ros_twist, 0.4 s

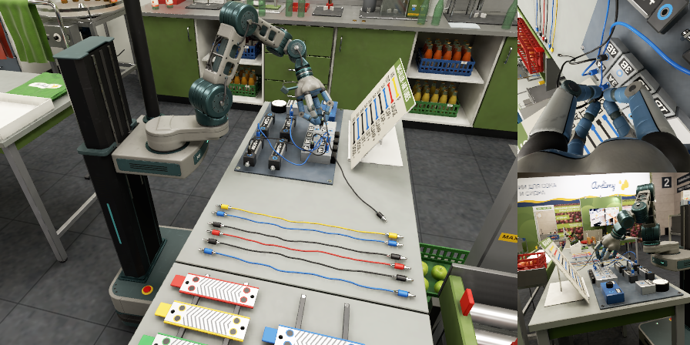R 587 137 974, 38 -53 -76, 27 85 -45, 12, tips 0 -18 157, 13 0 154, 0 12 154, -21 0 156. Base. Camera 572 -1043 1584, -14 80 -59, 99 17 -1

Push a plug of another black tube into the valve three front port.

twist: {linear: {x: -0.041, y: -0.029, z: -0.086}, angular: {x: 0.19, y: -0.26, z: 0.00}}
gripper: {position: 0.000}
thumb: {thumb_x: 0.000, thumb_y: 0.010, thumb_z: -0.006}
index: {index_x: -0.014, index_y: 0.000, index_z: -0.007}
middle: {middle_x: 0.000, middle_y: -0.014, middle_z: -0.007}
ring: {ring_x: 0.015, ring_y: 0.000, ring_z: -0.007}
cmd_vel: {linear: {x: 0.000, y: 0.000}, angular: {z: 0.000}}
